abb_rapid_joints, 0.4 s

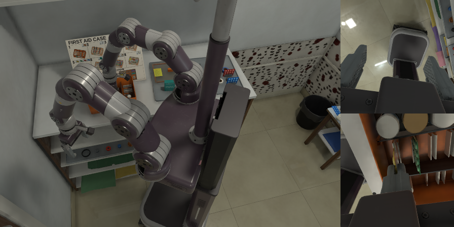R joints 3 40 33 80 0 27 -38, 477 -210 102, -1 0 -100, 57 -82 -1, 3. L joints -2 23 20 108 0 29 2, 420 179 212, 0 0 -100, 0 -100 0, 94. Torso joints 816. Base. Camera -130 559 1168, 20 -57 -80, -93 -36 2
T_ROB_R: MoveAbsJ [2.9,40.1,33.3,79.8,0.3,27.1,-37.7], vmax, fine, tool0;
T_ROB_R: g_MoveTo 3.0;
T_ROB_L: MoveAbsJ [-1.5,23.2,20.0,107.9,-0.1,28.8,1.6], vmax, fine, tool0;
T_ROB_L: g_MoveTo 94.0;
Set_torso [815.7];
Set_base [0.0,0.0,0.0];

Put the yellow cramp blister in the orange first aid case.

T_ROB_R: MoveAbsJ [2.9,42.1,33.9,78.7,0.3,25.3,-37.7], vmax, fine, tool0;
T_ROB_R: g_MoveTo 0.0;
Set_base [0.1,0.0,0.0];
